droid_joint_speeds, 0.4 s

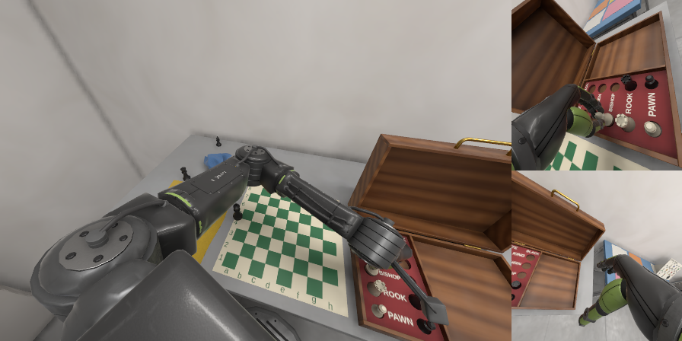R joints 104 78 -60 107 88 -99 28, 412 -396 350, 0 0 -100, 100 0 0, 96, tips 15 -12 123, 21 106 124, 4 106 125, -13 107 122, -28 104 102. L joints 76 11 -90 112 38 -78 71, 401 -107 63, 5 -2 -100, -84 54 -6, 7, tips 15 -34 125, 24 -57 125, 6 -55 125, -10 -42 58, -22 -41 53. Torso joints 344. Base. Head 37 43. Camera 88 47 538, 58 44 -68, 60 -80 0

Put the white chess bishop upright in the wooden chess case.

[0.00, 0.00, 0.00, 0.00, 0.00, 0.00, 0.00, 0.00, 0.000, 0.000, 0.000, 0.000, 0.000, 0.000, 0.000, 0.000, 0.000, 0.000, 0.000, 0.000, 0.000, 0.000, 0.000, -0.03, -0.02, -0.03, -0.06, -0.01, 0.02, -0.02, 1.00, 0.000, 0.000, 0.000, 0.000, 0.000, 0.000, 0.000, 0.000, 0.000, 0.000, 0.000, 0.000, 0.000, 0.000, 0.000, 0.000, 0.000, 0.000, 0.000, 0.00, 0.00]
